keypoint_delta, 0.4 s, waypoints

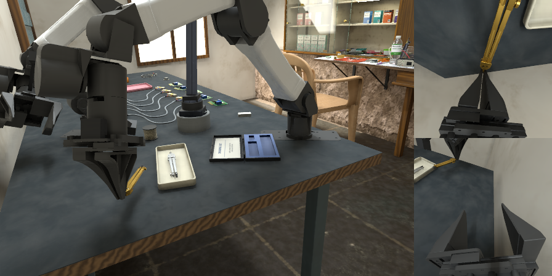R -395 176 612, 33 46 -82, -72 -44 -53, 75. L -158 251 411, -4 91 -41, 99 -1 -12, 3. Camera 298, -2 37 93, 100 7 0

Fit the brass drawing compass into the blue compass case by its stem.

L571473550493499498502498497
